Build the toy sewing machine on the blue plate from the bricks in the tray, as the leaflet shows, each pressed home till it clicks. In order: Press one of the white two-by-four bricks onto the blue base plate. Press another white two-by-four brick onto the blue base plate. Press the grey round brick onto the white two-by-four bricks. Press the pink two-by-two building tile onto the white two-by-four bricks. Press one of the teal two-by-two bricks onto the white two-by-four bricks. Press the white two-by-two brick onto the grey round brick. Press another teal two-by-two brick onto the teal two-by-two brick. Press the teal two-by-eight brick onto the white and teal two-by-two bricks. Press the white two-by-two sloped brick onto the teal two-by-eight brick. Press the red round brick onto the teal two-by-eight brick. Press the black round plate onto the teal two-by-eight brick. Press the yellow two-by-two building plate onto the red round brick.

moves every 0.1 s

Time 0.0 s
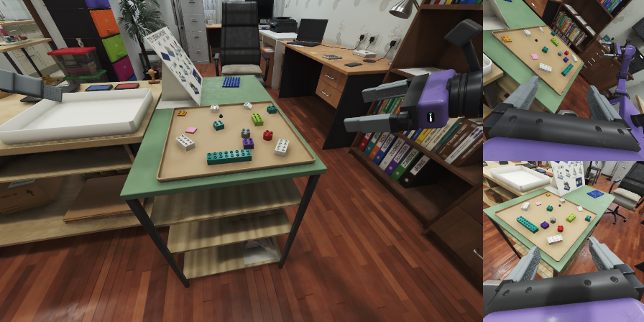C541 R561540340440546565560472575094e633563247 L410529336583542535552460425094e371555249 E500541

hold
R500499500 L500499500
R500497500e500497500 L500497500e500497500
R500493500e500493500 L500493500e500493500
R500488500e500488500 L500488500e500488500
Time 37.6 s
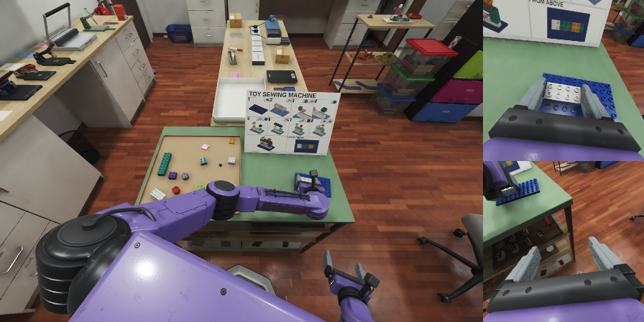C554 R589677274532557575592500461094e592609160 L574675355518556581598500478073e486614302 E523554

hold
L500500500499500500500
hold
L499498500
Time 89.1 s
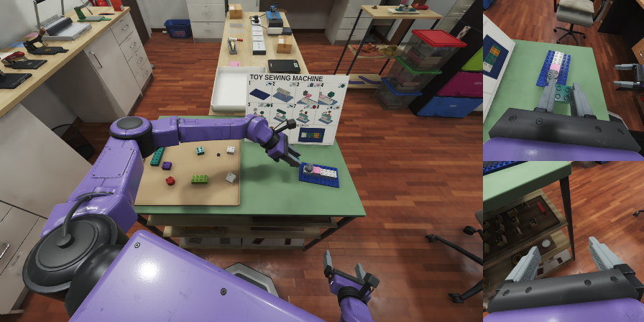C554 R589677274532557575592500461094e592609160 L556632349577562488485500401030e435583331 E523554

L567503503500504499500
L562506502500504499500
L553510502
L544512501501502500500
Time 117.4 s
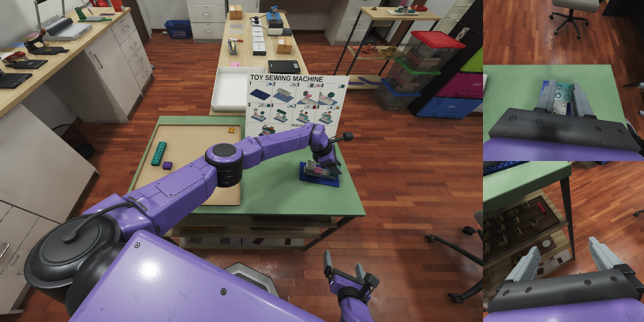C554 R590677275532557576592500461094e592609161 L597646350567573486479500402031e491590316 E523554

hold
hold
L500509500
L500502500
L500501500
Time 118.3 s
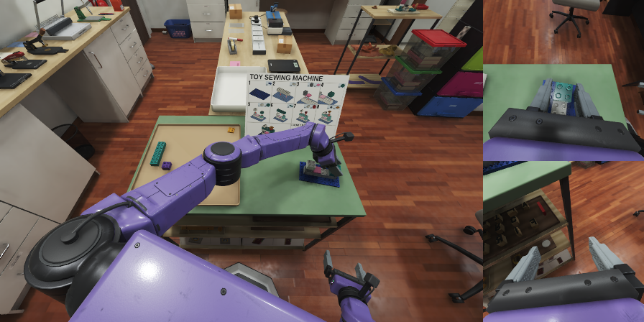C554 R589677274532557575592500461094e592609160 L596646349566574486479500402044e489589316 E523554

L499497499
L499490500
L498480501
L487471503500497500500
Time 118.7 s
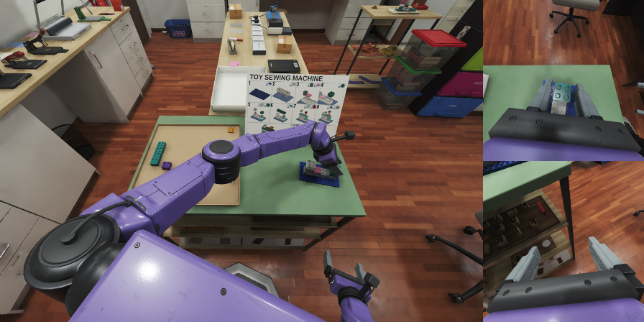C554 R589677274532557575592500461094e592609160 L596644349566574486479500402044e488588317 E523554

L474466505500494499506
L456469508500490498500
L442476510499487498500
L433484510499485498500
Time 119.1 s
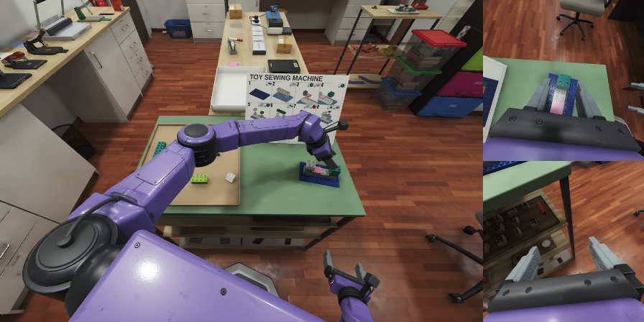C554 R589677274532557575592500461094e592609160 L585634351568573492488501401050e469584328 E523554

L429489510499484498500
L428493510499483498500
L428494511499482498500
L428497512499481498500
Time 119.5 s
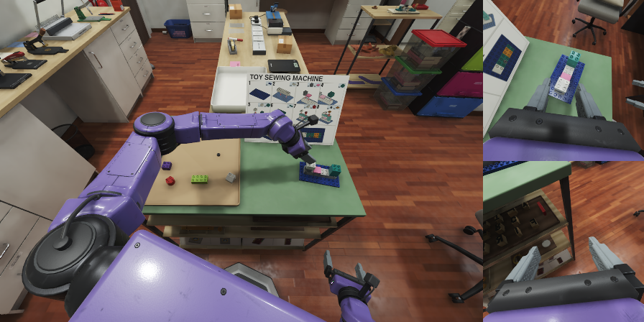C554 R589677274532557575592500461094e592609160 L563631355570571505507500400050e444580332 E523554

L428498512500480497500
L428499512500479497500
L427499512500478497500e435499479
L427500513500478498500e437502474
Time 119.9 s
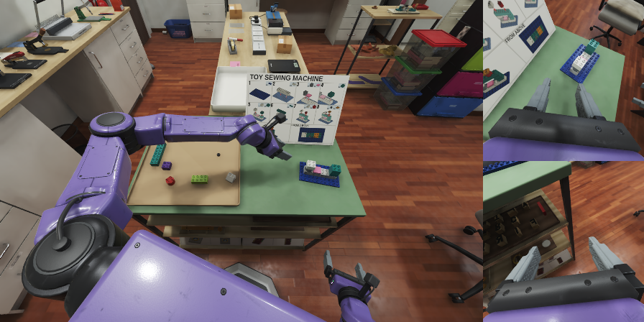C554 R589677274532557575592500461094e592609160 L540630359569569521530500405050e421578328 E523554

L426501514501477498500e440501470
L426502514501477498500
L426502514501477498500
L426502513501477498500
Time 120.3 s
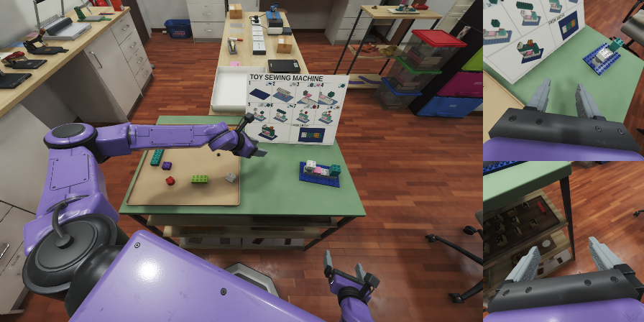C554 R589677274532557575592500461094e592609160 L516631363563567539553500415050e402578318 E523554

L425503514502476498500
L425504514502476498500
L425505514502476498500
L425505513502477499500
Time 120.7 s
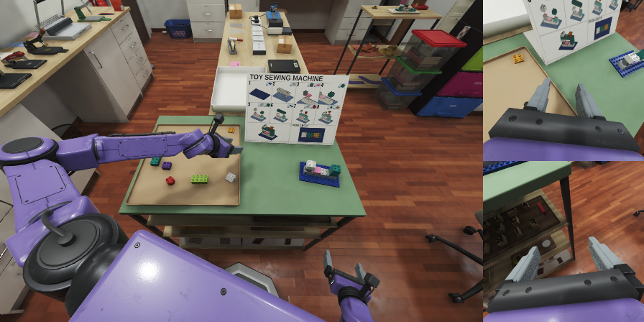C554 R589677274532557575592500461094e592609160 L492632367553565555573499431050e389575305 E523554

L425506512502477499500
L424506512502477499500
L424507512503478499500
L424507512503479499500
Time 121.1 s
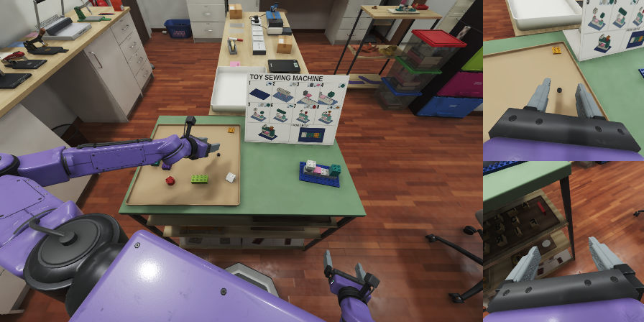C554 R589677274532557575592500461094e592609160 L468633371538563568588499452050e380572291 E523554

L425508511503479499500e486488465
L425509511502480500500e489489468
L425509511502481500500e492489472
L425511511502482500500e493491475
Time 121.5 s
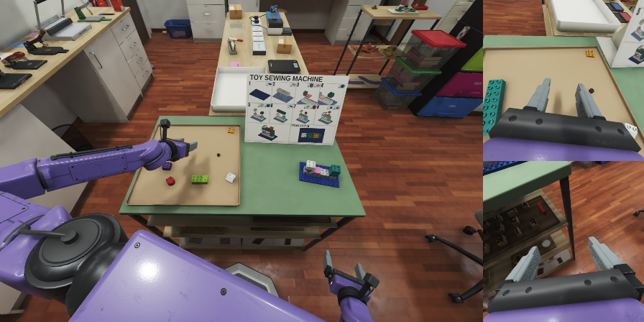C554 R589678274532557575592500461094e592609160 L444637375522560577596500472050e376569280 E523554

L426511510502483500500
L429513509502484500500
L434514508502486500500
L443515507501489500500
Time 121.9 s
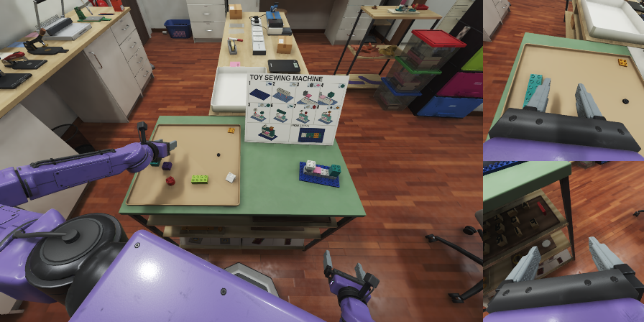C554 R589677274532557575592500461094e592609160 L421640378508558581599500490050e375568274 E523554

L453516506501492500500
L466516504
L477515502
L487512501
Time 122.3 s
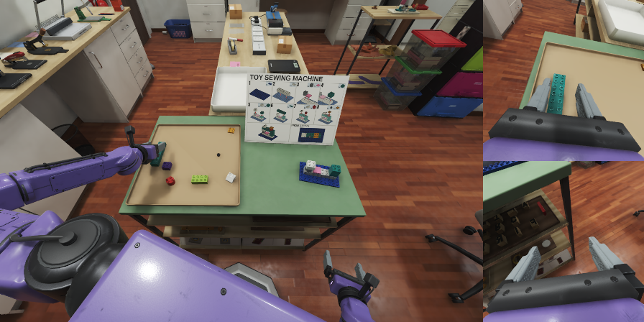C554 R589677274532557575592500461094e592609160 L408646380503558582600500497050e374569272 E523554

L494508501
hold
L500502500
hold
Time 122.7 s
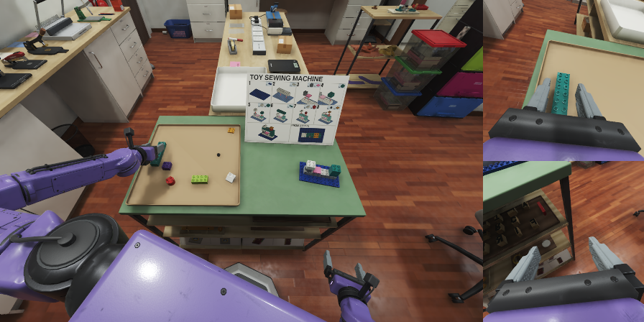C554 R589678274532557575592500461094e592609160 L407648380503558582600500497050e374569272 E523554

hold
hold
L501504500
L501508501
L501513501500499500500
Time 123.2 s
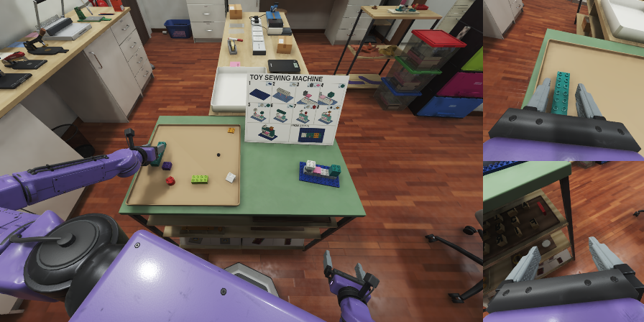C554 R589678274532557575592500461094e592609160 L407649380503558582600500497050e374570273 E523554

L500516501
L500516500
L500515500
L500511500
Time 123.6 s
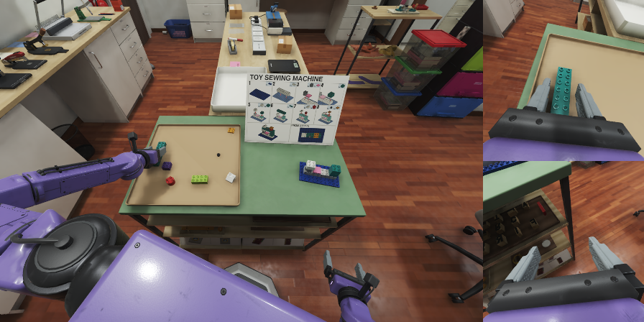C554 R589678274532557575592500461094e592609160 L407654380502558582600500498050e375572275 E523554

L500507500
L500504500
hold
hold
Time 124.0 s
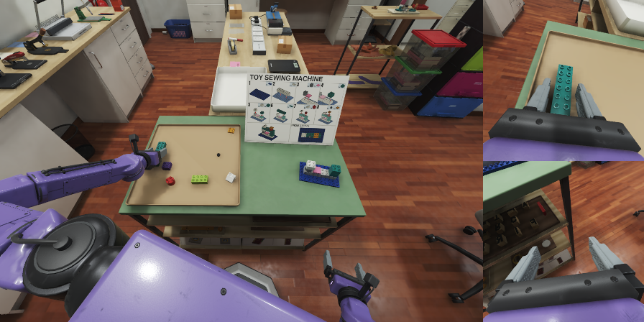C554 R589678274532557575592500461094e592609160 L407656380502558582600500498050e375572276 E523554

L500500500500500500460
L500500500500500500460
L500500500500500500460
L500500500500500500490
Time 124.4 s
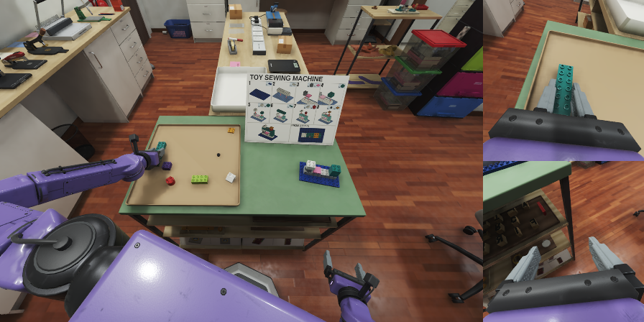C554 R589678274532557575592500461094e592609160 L407656380502558582600500498031e375572276 E523554

L500500500500500500490
L500500500500500500490
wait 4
L500490500
L503479499500501501500
L514468498500504500500
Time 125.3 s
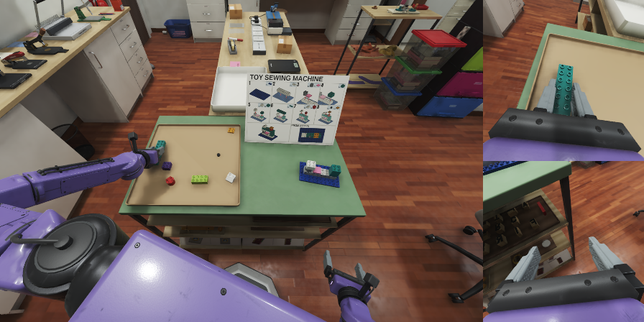C554 R589677274532557575592500461094e592609160 L407652380502558581600500497031e375572275 E523554

Re501500500 L529463496500508500500e498486490
L547465494501513500500e500488496
L560470493501516500500e501490503
L569476492501519500500
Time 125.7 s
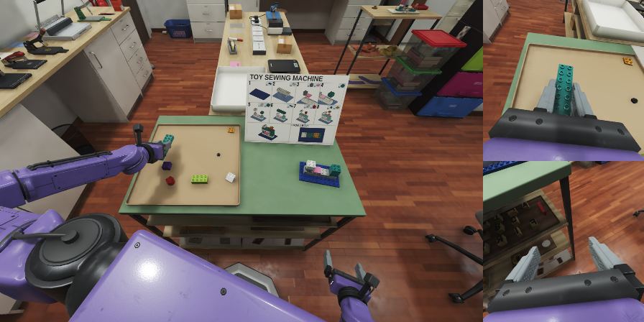C554 R589677274532557575592500461094e592609160 L422641378513557581599500484031e374568273 E523554

L573480491500520500500
L575483490500522500500
L576485489500523500500
L577487489500524500500
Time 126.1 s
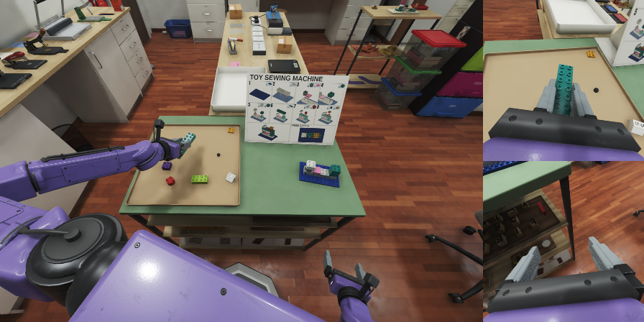C554 R589678274532557575592500461094e592609160 L446636375532557575592501461031e376568278 E523554

L577489489500525500500
L576490489500525499500
L575490488500525499500
L574491487500526499500
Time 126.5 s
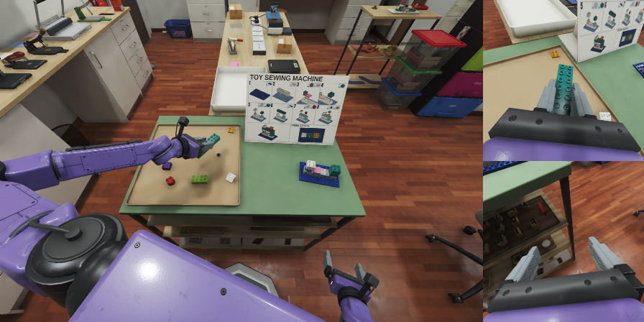C554 R589677274532557575592500461094e592609160 L470633372551557564578500437031e379571288 E523554

L572491487501526500500
L572492487501526500500
L572493487501526500500
L571494487500525500500e531517540
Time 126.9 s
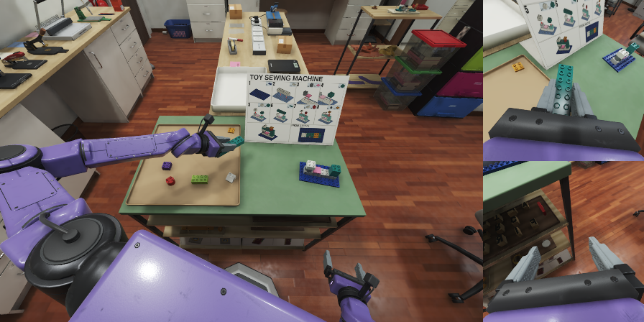C554 R589677274532557575592500461094e592609160 L494631368567557547557501418031e386575300 E523554

L571495487500525499500e534515540
L572496486500526499500e539515540
L573495486500526499500
L573496485500525500500
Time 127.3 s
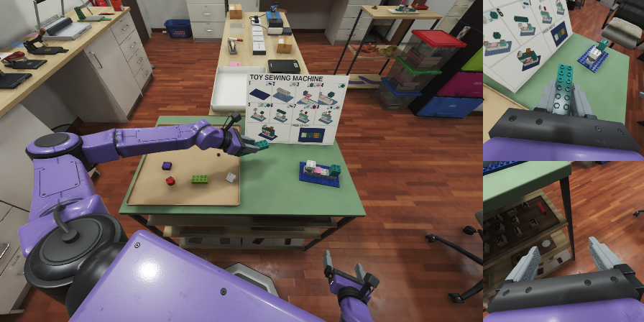C554 R589677274532557575592500461094e592609160 L517629364578557526531500405031e398580313 E523554

L573497485500525500500
L573498485501524500500
L573499486501523500500
L573500486501522499500
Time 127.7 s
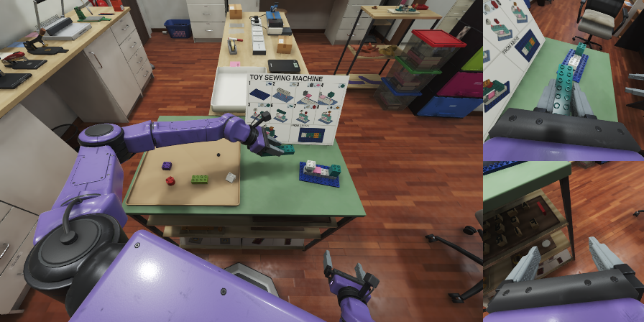C554 R589677274532557575592500461094e592609160 L540629359582557505505501400031e416583325 E523554

L572501486500520499500
L569504487500518500500
L565506488500516500500
L556509490500512500500
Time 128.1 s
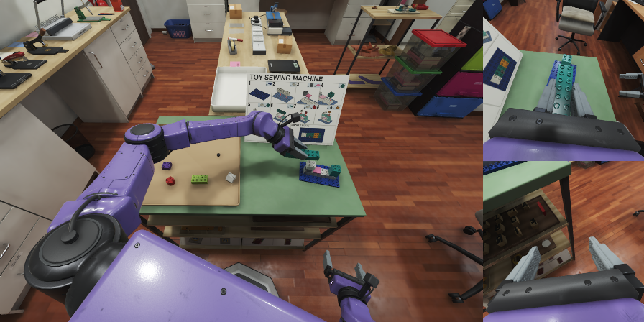C554 R589677274532557575592500461094e592609160 L562630355581557487484500401031e438588330 E523554

L547511492500509500500
L533513495
L522514497
L511513499
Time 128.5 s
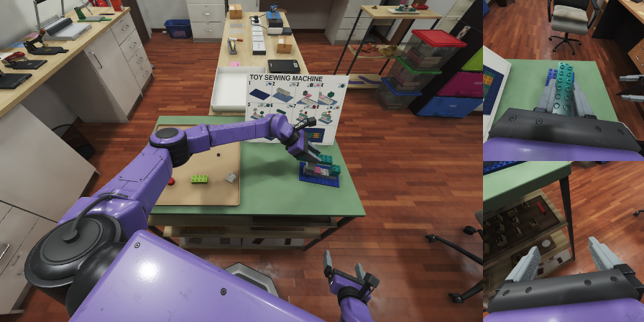C554 R589678274532557575592500461094e592609160 L573634353581557482478500402031e452591330 E523554

L505509500
hold
L500502501
hold
L499501500
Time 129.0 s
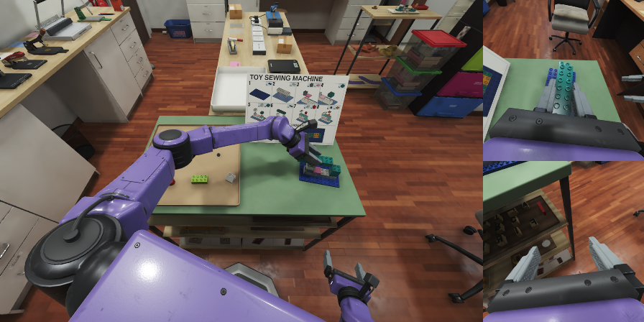C554 R589677274532557575592500461094e592609160 L574636354581557483479501402031e454592329 E523554

hold
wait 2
L503500499
L507500499
L514502497
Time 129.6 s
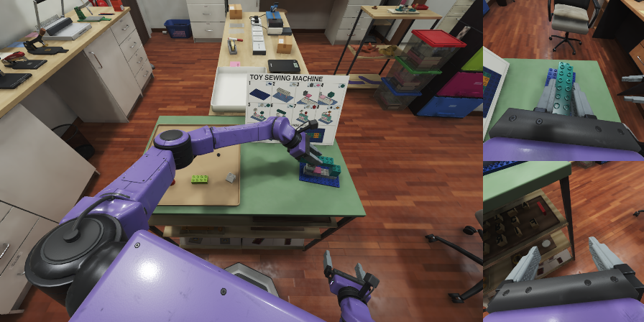C554 R589677274532557575592500461094e592609160 L575636353580557483479500402031e455592329 E523554

L519503496
L522505495500500501500
L522506495
L519506496
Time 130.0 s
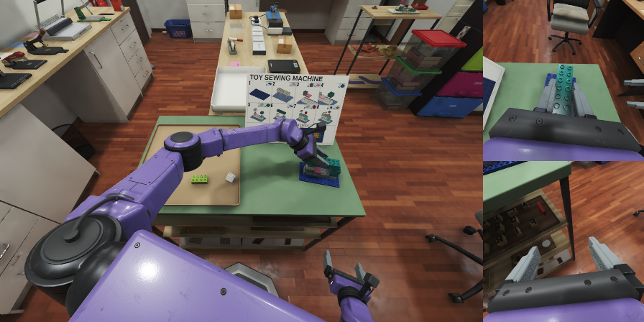C554 R589677274532557575592500461094e592609160 L582637352580557482478500402031e462592328 E523554

L515505497
L509504498
L505503499
L501504500
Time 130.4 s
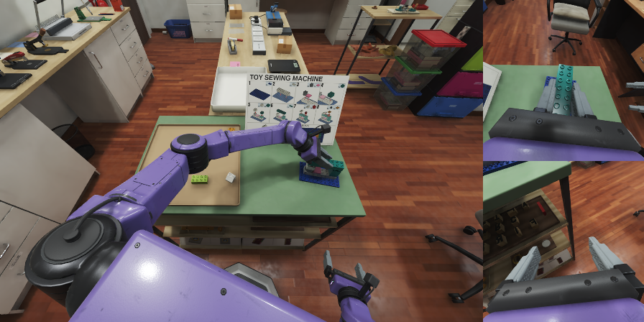C554 R589677274532557575592500461094e592609160 L585639351580558483479500402031e466593326 E523554

L500504500
L500504500
L500505500
L500509500
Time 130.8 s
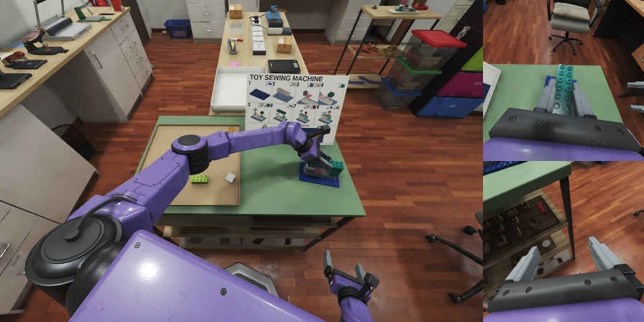C554 R589677274532557575592500461094e592609160 L585640351580557483479500402031e467594326 E523554

L500514499
L500519499
L500522500500500501500
L500522500
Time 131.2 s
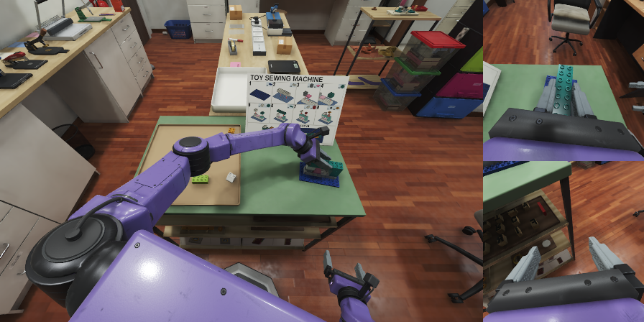C554 R590677275532557576592500461094e593610161 L586641352581556483479501402031e468595326 E523554

hold
hold
hold
L500511500
L500503500
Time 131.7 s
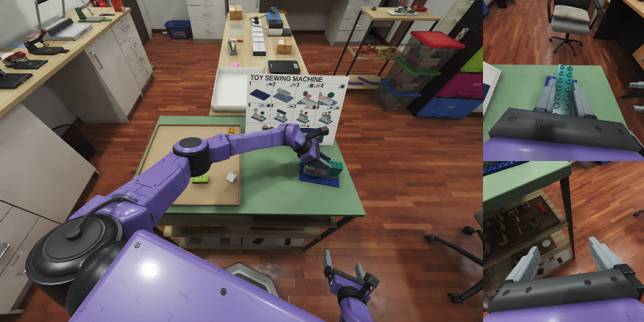C554 R590677275532557576592500461094e593610161 L586641352581556483479502402031e468595326 E523554

L500501500
L500500500499500503513
hold
hold
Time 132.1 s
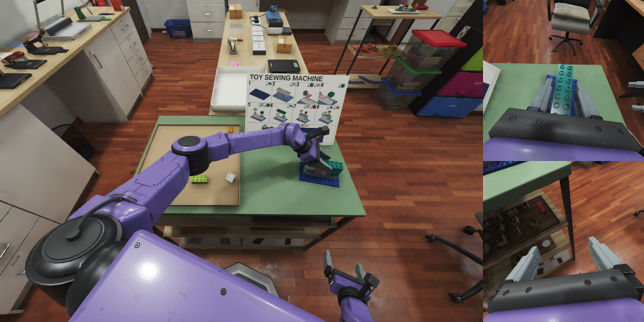C554 R589677274532557575592500461094e592609160 L585641351580557483479500402044e466594326 E523554

hold
L500499500
L500491500
L498482500500499500500
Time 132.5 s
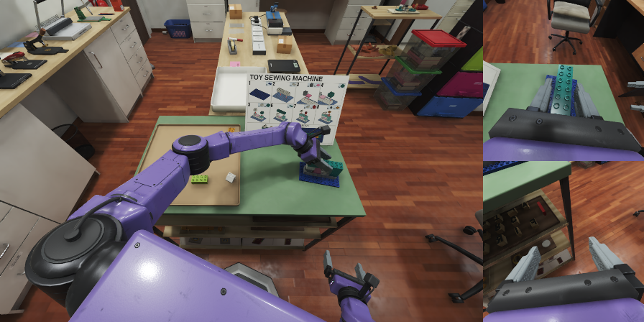C554 R589677274532557575592500461094e592609160 L585640351580558483479500402044e467593326 E523554

L487473503501495500500
L473471506501490500500
L455481511500485500500
L443495513500480500500
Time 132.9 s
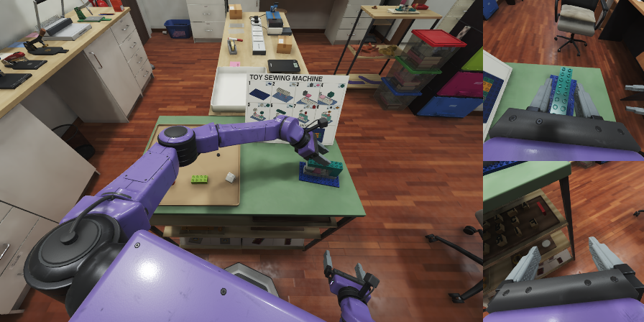C554 R589678274532557575592500461094e592609160 L578632353581558491488501401044e456588330 E523554

L437508514499478500500
L437514512499476500500
L438515510499476500500e441491495
L440515507499476500500e445502490
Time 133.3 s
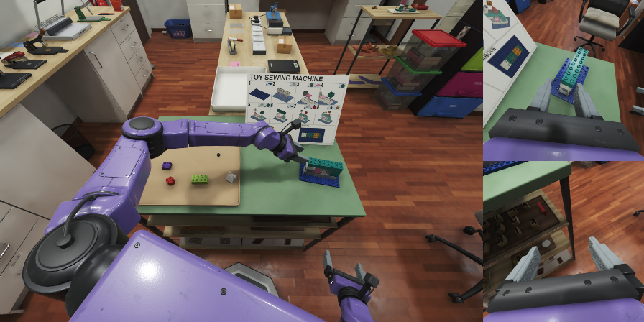C554 R589677274532557575592500461094e592609160 L558635358580559512514501401044e435583331 E523554

L441513505499476500500e446513484
L442512503499475501500
L442510501500474501500
L441508499500474501500
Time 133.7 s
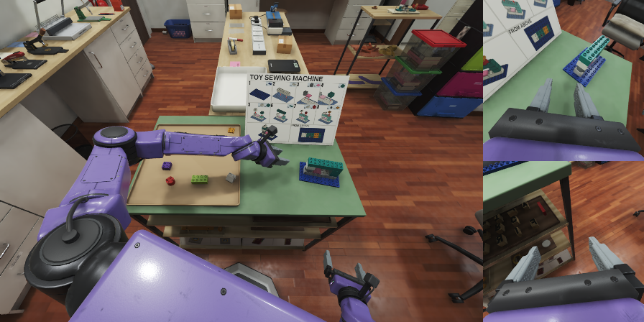C554 R589677274532557575592500461094e592609160 L540639358574560532539500408044e419587325 E523554

L440505496500474500500
L438504493500474500500
L436503489500474500500
L435502486500474501500
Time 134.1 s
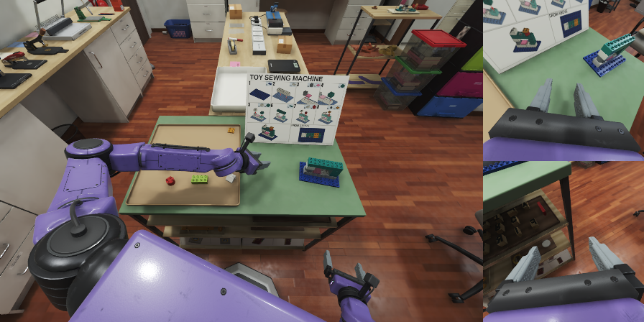C554 R589677274532557575592500461094e592609160 L520641356562560551563500423044e405589317 E523554

L436502483500476501500
L438504482500478501500
L446508483500482501500
L455512486500486501500
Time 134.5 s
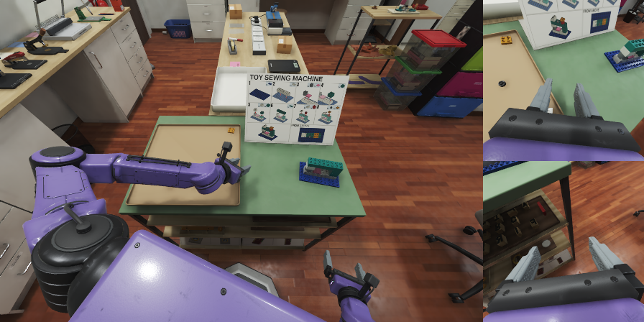C554 R589677274532557575592500461094e592609160 L500642350548560564580500440044e394586308 E523554

L468515490500491501500
L479516493
L489513496
L495509498
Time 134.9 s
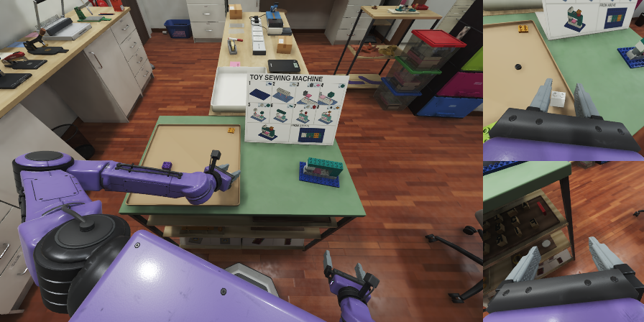C554 R589677274532557575592500461094e592609160 L492646347542560568584501446044e390584304 E523554

L498505500
hold
hold
hold
L500503502500499500500
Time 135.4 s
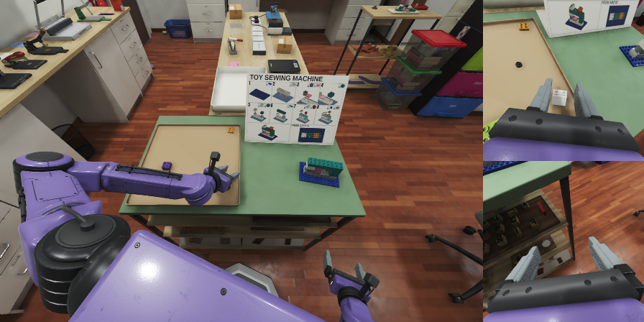C554 R589677274532557575592500461094e592609160 L491647347542560568585501447044e390585304 E523554

L500505503500498499500
L500507504
L500509504499498499500
L500512503
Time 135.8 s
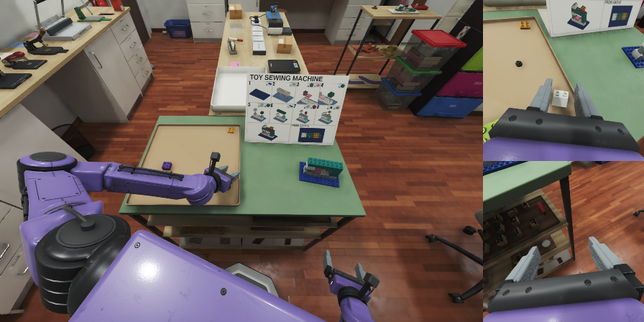C554 R589677274532557575592500461094e592609160 L491649348541560568586500448044e391586305 E523554

L500514501
L500514501
L500512500
L500510500
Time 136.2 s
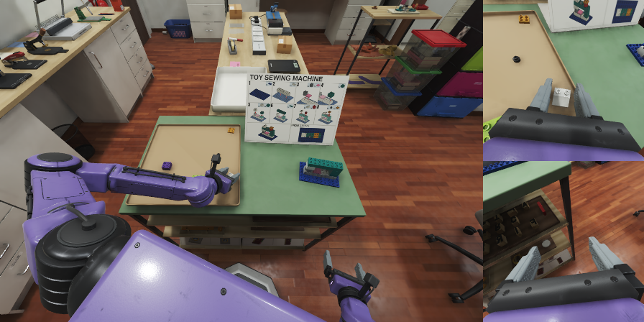C554 R589677274532557575592500461094e592609160 L491654349541561568586499449044e392587306 E523554

L500507500
hold
hold
hold
